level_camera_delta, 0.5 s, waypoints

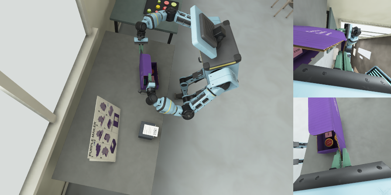R 70 1283 963, 6 81 -58, -100 1 -9, 6. L 138 1243 717, -7 0 100, 11 -99 1, 2. Base. Camera 1464, 8 92 39, 100 -9 0

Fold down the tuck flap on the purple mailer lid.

R500500500500500500502 L484529499494501584498 B500500500
